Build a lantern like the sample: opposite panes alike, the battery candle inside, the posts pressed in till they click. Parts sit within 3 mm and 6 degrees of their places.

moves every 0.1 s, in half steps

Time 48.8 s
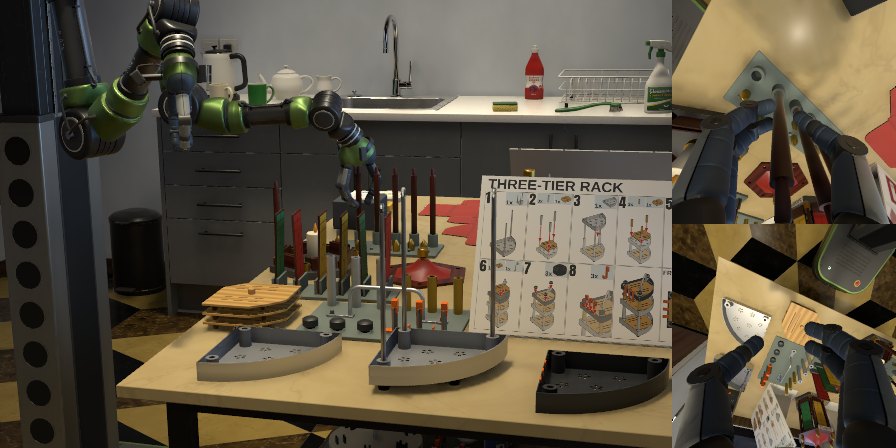C513 R430565723500600500478500598045t500469645i512531647m488531647e377567780 L511627885505600502592494538018t500518645i512483646m488484647e406568893

Lt500496500i500505500m500506500
Lt500496500i500505500m500505499
Lt500496500m500500499
Lt500499500i500501500m500502499
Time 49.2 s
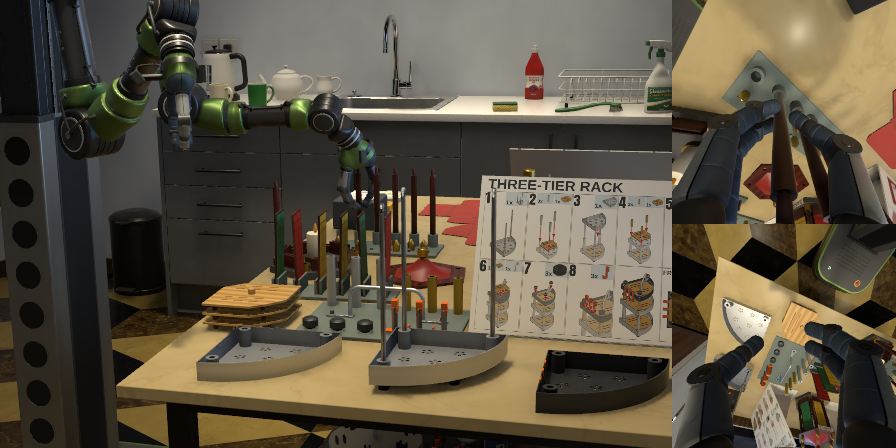C513 R430565723500600500478500598045t500469645i512531647m488531647e377567780 L511628885506600502592494538008t500513645i512488647m488487647e406568893

Lt500498499i500502499m500504499
Lt500494497i500506497m500508497
L498498502t500490495i500509496m500511496
L498482502
L498460502t500492496i500508497m500510496
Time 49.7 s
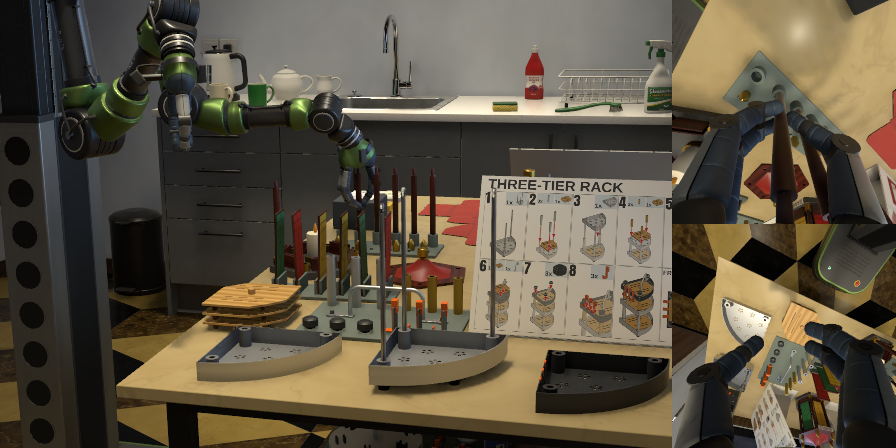C513 R430565723500600500478500598045t500469645i512531647m488531647e377567780 L511627885505600502592494538002t500510643i512491645m488490646e406568893

L500434500
L498420500
L498436500
L498462500
